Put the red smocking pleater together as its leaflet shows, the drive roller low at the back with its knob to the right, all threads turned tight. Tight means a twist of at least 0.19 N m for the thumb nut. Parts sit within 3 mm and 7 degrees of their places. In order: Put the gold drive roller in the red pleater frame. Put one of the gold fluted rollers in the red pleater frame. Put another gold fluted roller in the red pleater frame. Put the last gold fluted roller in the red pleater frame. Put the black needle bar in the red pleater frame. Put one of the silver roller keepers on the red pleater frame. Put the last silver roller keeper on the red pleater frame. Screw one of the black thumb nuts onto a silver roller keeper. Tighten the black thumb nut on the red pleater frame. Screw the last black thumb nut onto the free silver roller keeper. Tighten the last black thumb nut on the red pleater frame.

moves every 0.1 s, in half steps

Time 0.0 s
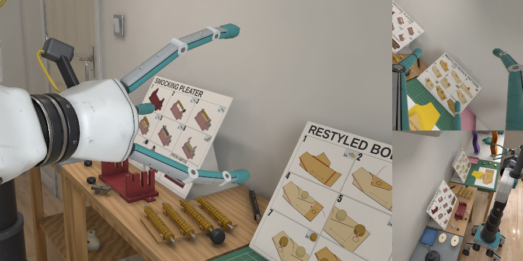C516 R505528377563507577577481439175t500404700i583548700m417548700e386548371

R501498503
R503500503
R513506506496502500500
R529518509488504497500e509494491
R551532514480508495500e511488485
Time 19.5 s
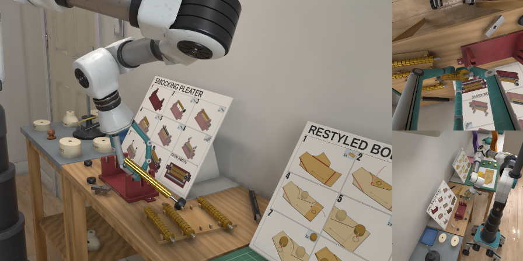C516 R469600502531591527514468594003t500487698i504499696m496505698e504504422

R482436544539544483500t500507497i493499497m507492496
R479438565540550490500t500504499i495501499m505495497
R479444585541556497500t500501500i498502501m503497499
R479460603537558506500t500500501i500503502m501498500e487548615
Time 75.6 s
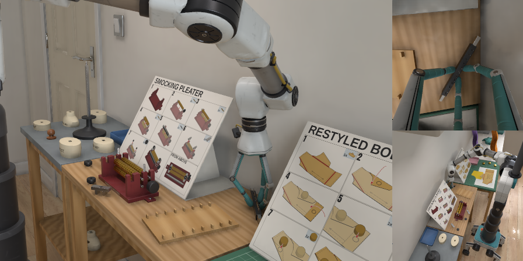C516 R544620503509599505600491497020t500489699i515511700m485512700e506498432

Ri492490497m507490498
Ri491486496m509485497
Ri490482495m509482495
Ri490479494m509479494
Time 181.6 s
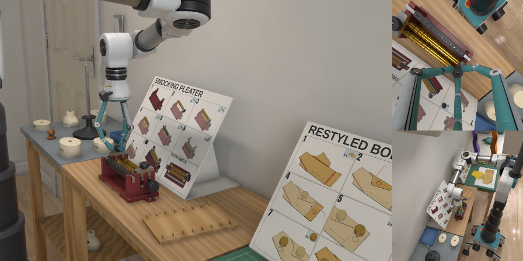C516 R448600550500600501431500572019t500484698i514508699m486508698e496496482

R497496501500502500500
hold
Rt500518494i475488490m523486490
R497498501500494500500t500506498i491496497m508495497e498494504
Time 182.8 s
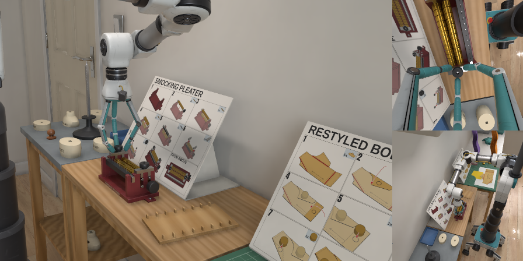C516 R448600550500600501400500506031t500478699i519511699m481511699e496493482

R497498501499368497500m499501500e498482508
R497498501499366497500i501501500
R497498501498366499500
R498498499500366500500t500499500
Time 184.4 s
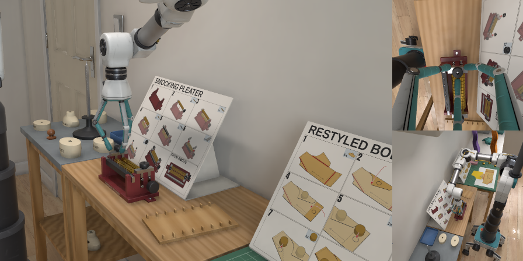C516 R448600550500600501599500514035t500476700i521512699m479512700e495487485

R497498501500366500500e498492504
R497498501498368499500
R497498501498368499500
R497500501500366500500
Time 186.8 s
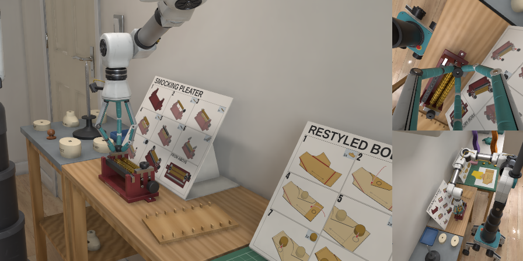C516 R448600549500600501588499548019t500484699i514508699m487508699e495486486

R497496503500634500500t500518494i478489491m522485490
R497498501500634500500t500519493i476487490m524483489e501504498
R497498501502634501500t500522492i474486488m527482487
R497498501502634501500
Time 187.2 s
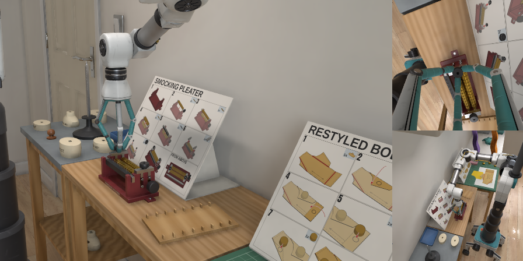C516 R448600550501600501594500467019t500485699i514508699m486508699e495487486

R499496502500634500500
R499496502500632500500t500521492e501504498
R497498501500632500500
R497498501500634500500
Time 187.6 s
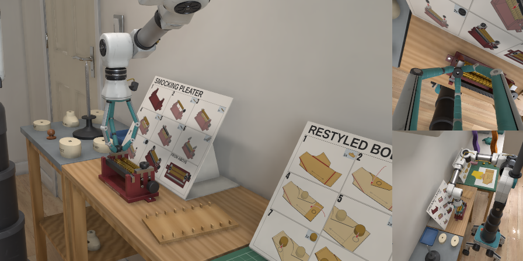C516 R448600550501600500540500408019t500485698i514508698m486508699e495488485

R497498501500634500500
R497496501500634500500
R497496501500634500500e502506495
R498496499500634500500t500522492i473485488m527481487
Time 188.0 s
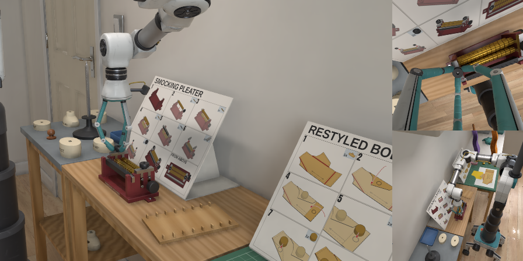C516 R448600550500600500458500409019t500485699i514508698m486508699e495490484

R498496499500634500500
R497498501500634500500
R497498501500634500500
R497498501500632500500e502508495
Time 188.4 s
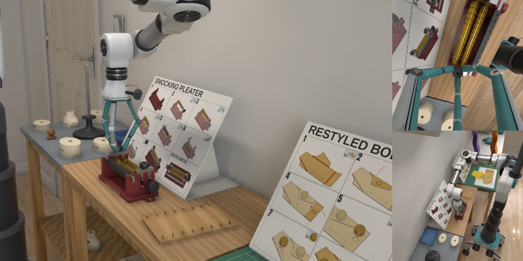C516 R448600550500600500405500470019t500485699i514508699m486508699e496492483

R497496501500632500500
R497496501500634500500
R497496501500634500500
R496498500500626500500t500519494i476487490m523483489
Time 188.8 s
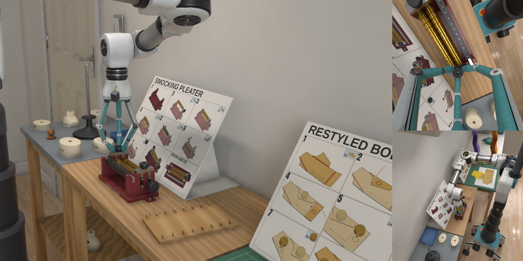C516 R448600550500600500413500550019t500485699i514508699m486508699e496494482

R496498500500588500500t500516494i479489491m521484490
Rt500514496i482491493m518486492
R497496501
Rt500515495i482490493m519487492
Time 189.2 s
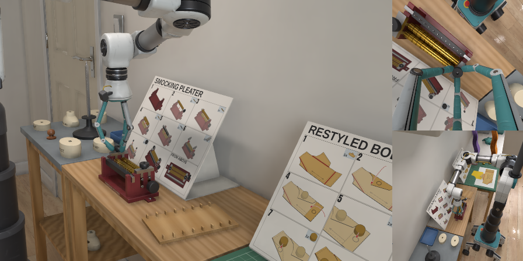C516 R448600550500600500431500572020t500484699i514508699m486507699e496496482

Rt500516495
Rt500512496i486492495m515490494
R497498501501496498500t500504499i495497498m505497498
R497498501501490498500t500499500i501500500m499500500
R497498501500482500500t500499500i501501500m499500500
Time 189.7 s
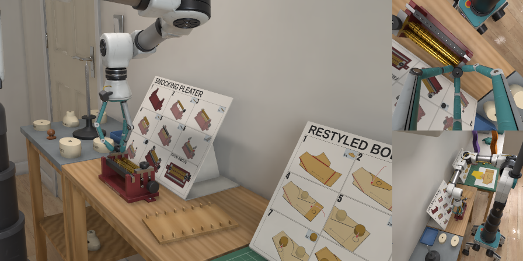C516 R448600550500600501428500570023t500482699i515509699m484508699e496495482

R497498501500472500500t500498500i501501500m499501500
R497498501500452500500t500498500i502501500m498501500e498492504
R497498501500428500500t500496500i504502500m496503500
R497498501500402500500t500496500m496503500
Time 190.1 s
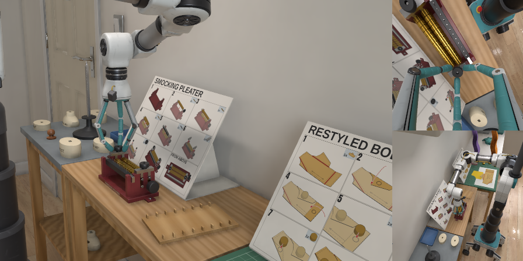C516 R448600550500600500409500542030t500478699i518511699m481510700e496494482

R497500501501384498500
R498500499501372498500i501500500
R498498499501368498500m500501500e500484504
R497498501500366500500
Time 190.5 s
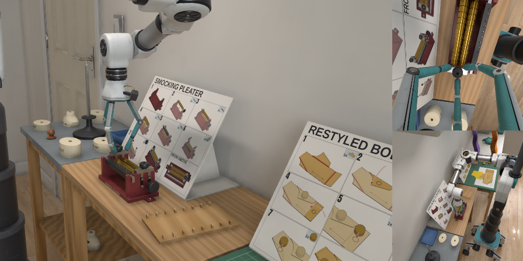C516 R448600550500600501406500465034t500476699i520511699m479512700e496492483

R497498501500366500500i501500501
R497498501501368498500
R498498499501368498500
R497498501501368498500
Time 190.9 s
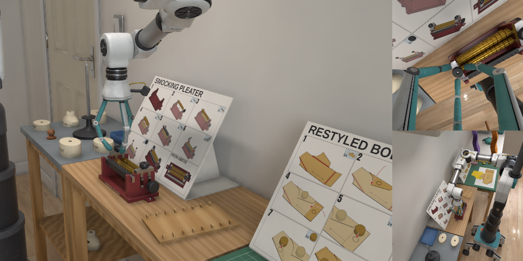C516 R448600550500600501463501407035t500476699i521512700m480512700e496490484

R497498501500366500500e498490505
R499498502500366500500
R499498502500366500500
R498500499501366498500
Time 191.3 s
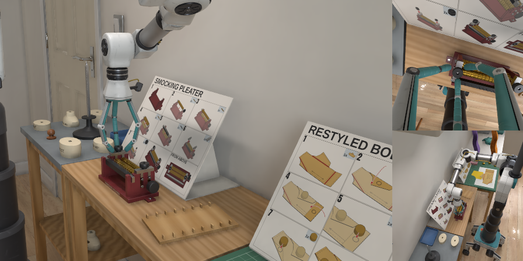C516 R448600550499600500544501410035t500476699i521512700m480512700e495489484

R496500500501368498500
R496498500500368500500
R497498501500366500500
R497498501500366500500e498494504
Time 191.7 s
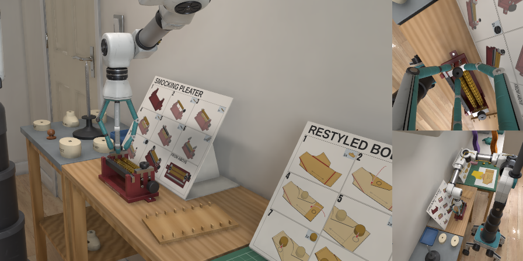C516 R448600550499600500596501472035t500476699i521512700m480512700e495488485

R497498501500366500500
R497498501500368500500
R497498501501368498500
R497498501501366498500
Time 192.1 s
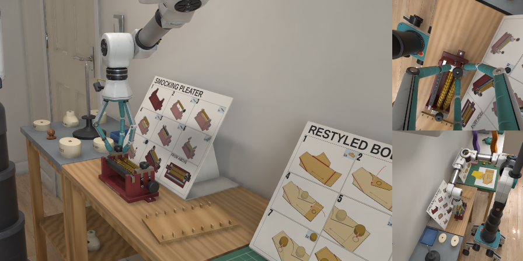C516 R448600550500600500586500552035t500476699i521512700m480512700e495487486

R497498501500366500500e498492504
R497498501500366500500
R499498502500368500500
R498500499500368500500
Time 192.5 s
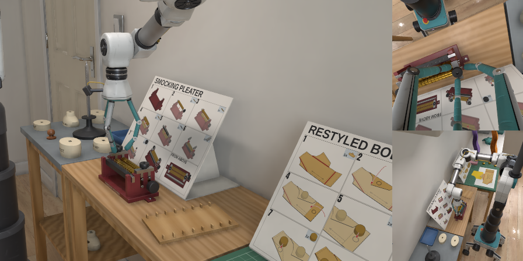C516 R448600550500600500519500598035t500476699i521512700m480512700e495486486

R498500499500374500500
R497500501500412500500
R497498501
hold
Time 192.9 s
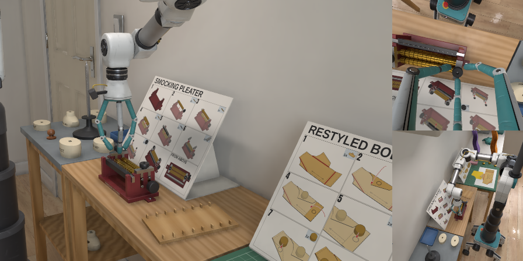C516 R448600550500600500471500596035t500476699i521512700m480512700e495486486

hold
hold
R497498501501504498500t500505500i495497500m504497500
R497498501501510498500
R497498501500518500500t500505500i495497500m504497500
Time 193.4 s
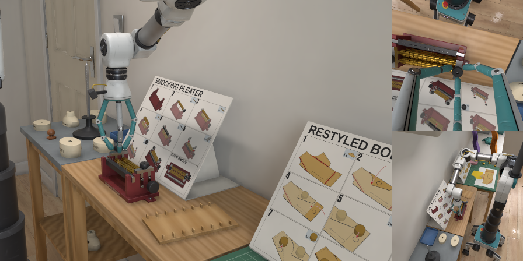C516 R448600550500600500473500596027t500481699i517509700m483510700e495485486

R497500501500528500500t500505500i496498500m505498500
R497500501500548500500t500507498i490495496m509495497
R497500501498572499500t500516494i478488491m520489492e499498502
R497498501498598499500t500517494i477488490m520487491
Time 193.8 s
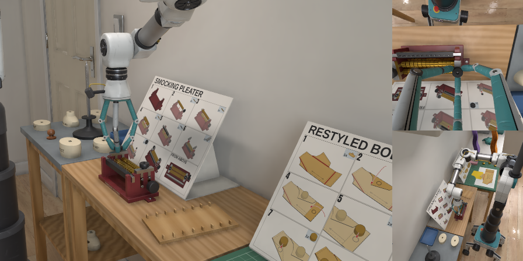C516 R448600550500600500500500600020t500483699i515508699m486509699e495486486

R497498501500616500500t500514495i480489492m518489492
R497498501500628500500m517489493
R497498501500632500500i480490492
R497498501500634500500t500514495i479489491m518488492e501504498
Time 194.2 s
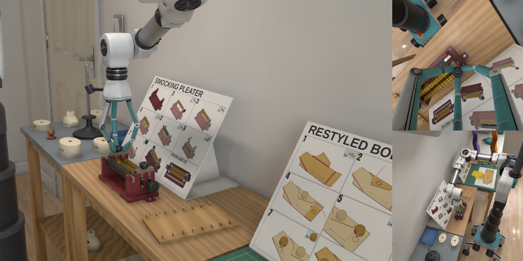C516 R448600550500600500569500572020t500484699i515508699m486509699e495487486

R497498501500634500500
R497498501500634500500t500517494i476487490m522486490
R497498501500632500500t500520492i472485487m526484487
R497498501500632500500t500518493i474486488m523485489e502504496
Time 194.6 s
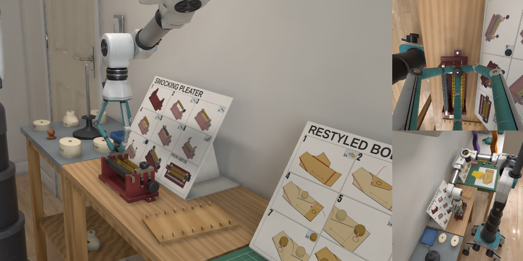C516 R448600550499600500600501497019t500484698i514508699m486508699e495487485

R497498501500634500500t500520493i472485487m526484488
R497496501499634502500m525484488
R497498501499634502500t500523491i468483485m529482485
R497498501498634499500t500524490i467482483m531481484e502504496
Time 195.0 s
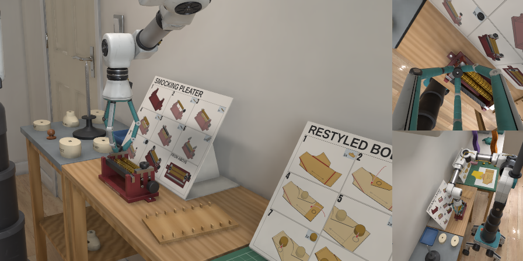C516 R448600550499600500565501424019t500484698i514508699m486508699e495489484

R497498501498626499500t500521492i471484486m527483487
R497496501498586499500t500517494i475486489m523485489
R497496501500542500500i476486490m522485490
hold
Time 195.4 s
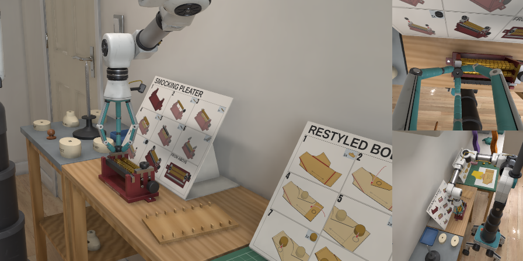C516 R448600550499600500513500401019t500484698i514508699m486508699e495489484

Ri475487489
Rt500520493i471485487m526483488
R497498501500504500500t500526489i464480481m533479482
R497498501500514500500t500532486i457476475m540475476
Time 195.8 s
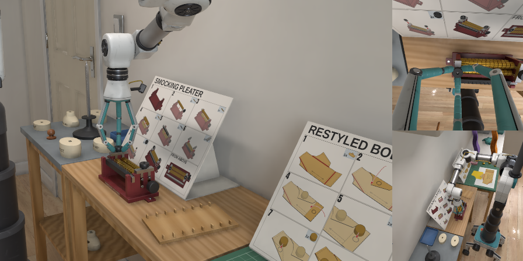C516 R448600550499600500512500401019t500484698i514508699m486508699e495489484

R497498501500528500500t500533486i456476475m541474476
R497498501500536500500
R497498501500540500500t500529488i459478478m537475479
R497498501500540500500t500522492i468483484m528480485
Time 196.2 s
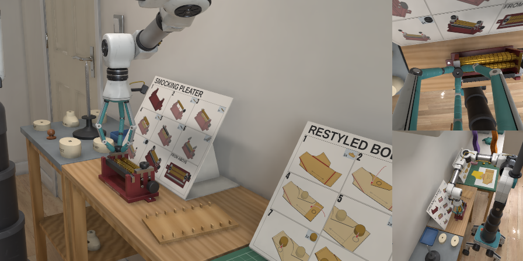C516 R448600550499600500492500400019t500485698i514507699m487509699e495490484

R497496501500540500500t500525490i463481481m533478482
R497498501500540500500t500529488i459479478m537475479e499498502
R497498501500540500500t500532486i455477474m540473475
R497498501500542500500
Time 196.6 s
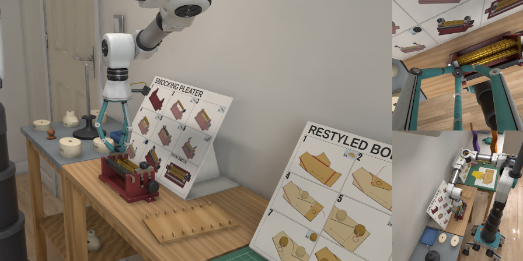C516 R448600550499600500468500405019t500485698i514507699m487509698e495489484

R498496499500542500500
R498496499498540499500
R498498499498538499500
R497498501500532500500i454479475m538471476
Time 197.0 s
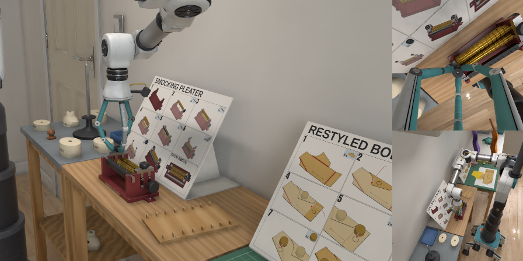C516 R448600550499600500445499416019t500485698i515506699m488510698e495490484

R498496499500524500500
R498498499500492500500i453481474m537470476
hold
Ri452481474m537469476
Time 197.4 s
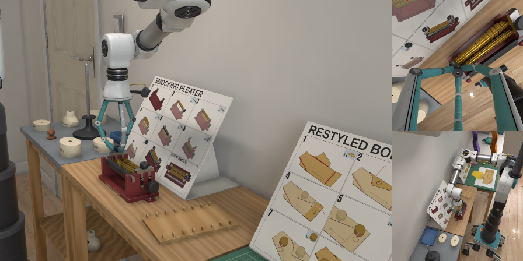C516 R448600550499600500443499418018t500485698i515506699m488509698e496490484

hold
hold
R497498501500512500500
R497498501500524500500
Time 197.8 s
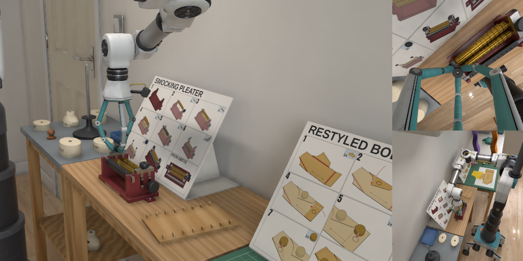C516 R448600550499600500441499419018t500484698i515507699m487509698e496490484

R497498501500532500500
R497498501500530500500
R497498501500522500500
Ri452482474m537469476
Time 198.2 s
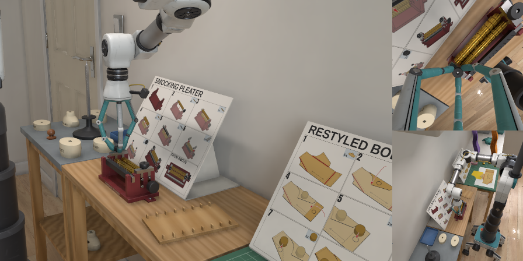C516 R448600550499600500429499429019t500485698i515506699m488509698e496491484

hold
hold
R497498501500508500500
R497498501500514500500t501532486i452483474m536468476
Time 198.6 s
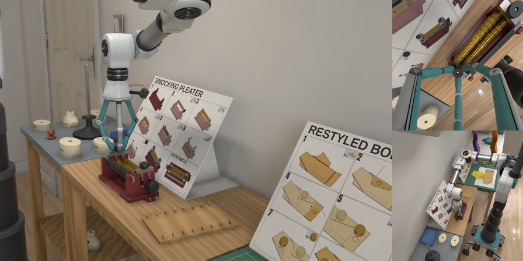C516 R448600550499600500427499431019t500485698i515506699m488509698e496491484

R497498501500518500500
R498498499500518500500
hold
Rt501532487i451484474m536467476
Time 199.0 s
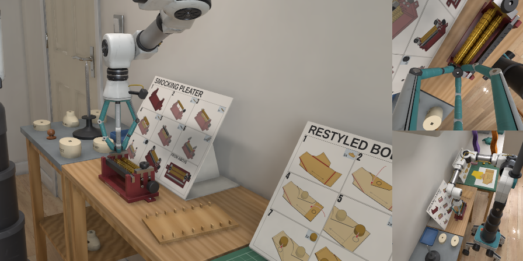C516 R448600550499600500422499437019t500485698i515507699m488509698e496491483

hold
hold
hold
Rt501532487m536466476
hold
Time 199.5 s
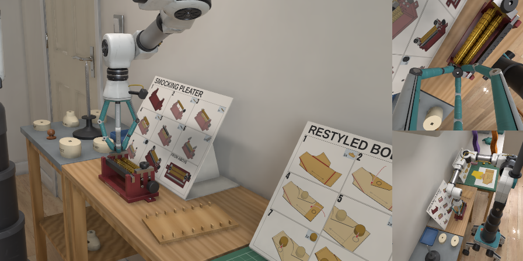C516 R448600550499600500422499437019t500484698i514507699m487509698e496491483

hold
R496498498500470500500t500517494i474491489m520483490
R496496498501442498500t500501500i500499500m501500500
R497486497509446495500t500499500i501500500m500501500
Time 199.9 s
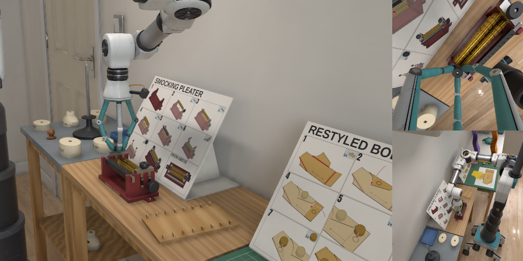C516 R448600549499600500433499426020t500483698i514508699m485508699e496491483

R495474496519474491500t500499500i502500500m500502500
R497464492529498489500t500499500i502500500
R496462489536506488500t500498500i502501500m499501500e520456461
R496464489539508487500t500494500i507504500m494503500
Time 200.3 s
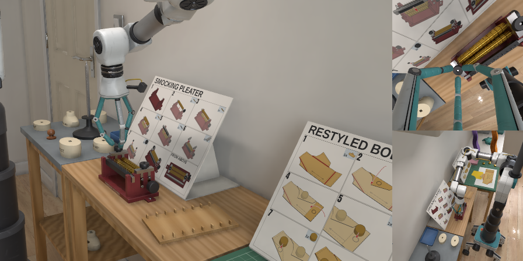C516 R449595549505599516441515421025t500481698i517509699m485510699e499485478

R494466489541508488500t500494500i506504500m493503500
R492464488542510490500t500495501
R491460485542512490500
R491450481541514492500
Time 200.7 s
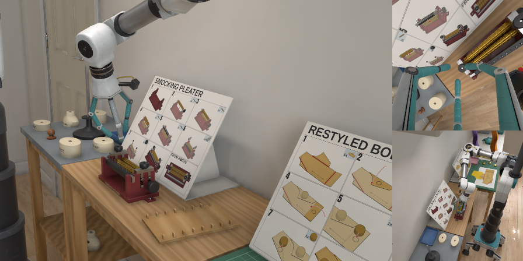C516 R449588548512591540439539431039t500474699i523512699m478513699e502482470

R488440477537518497500e515512448
R485428467521522503500e515488457
R480424458502522510500e507468470
R479442455484520515500e506460483
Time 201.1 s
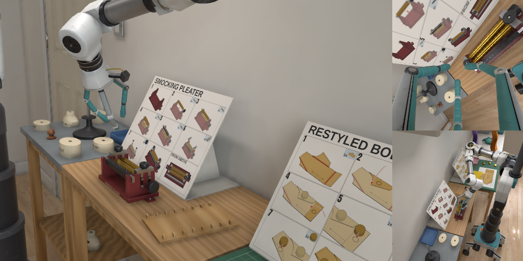C516 R447576543517584551430547446039t500474699i523513699m478513699e504481463

R477470459475514515500i500501500e500466496
R483488475480508511500e499480502
hold
hold
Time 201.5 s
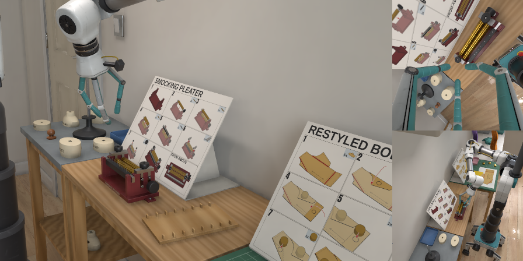C516 R444572537514590541424536446039t500474699i523513699m478513699e504477463

hold
hold
hold
hold
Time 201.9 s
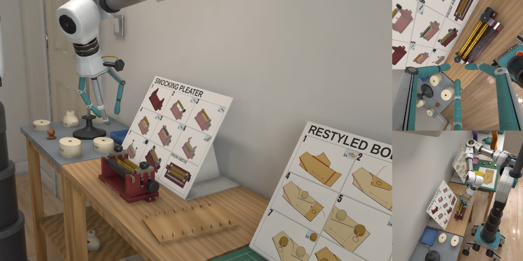C516 R444573537514591540424536446039t500474699i523513699m478513699e504477463

hold
hold
hold
hold
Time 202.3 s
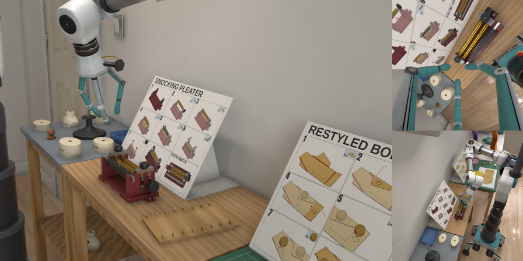C516 R444573537514591540424536446039t500474699i523513699m478513699e504477463

done
